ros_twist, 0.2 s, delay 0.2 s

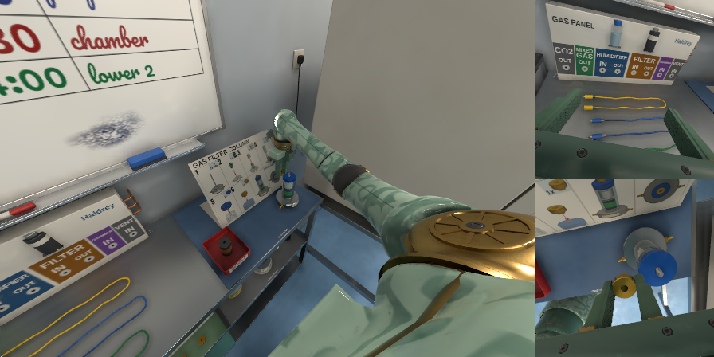R 542 -442 209, -1 1 -100, 18 -98 -1, 28. L 359 409 211, 94 -12 -31, -12 -99 0, 110. Base. Head -37 40. Camera 116 -51 658, 61 -46 -64, -60 -80 0

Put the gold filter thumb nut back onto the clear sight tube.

right_twist: {linear: {x: 0.004, y: -0.064, z: 0.026}, angular: {x: 0.00, y: 0.00, z: 0.00}}
right_gripper: {position: 0.022}
left_twist: {linear: {x: 0.000, y: 0.000, z: 0.000}, angular: {x: 0.00, y: 0.00, z: 0.00}}
left_gripper: {position: 0.110}
cmd_vel: {linear: {x: 0.000, y: 0.000}, angular: {z: 0.00}}
head: {pan: 0.00, tilt: 0.00}
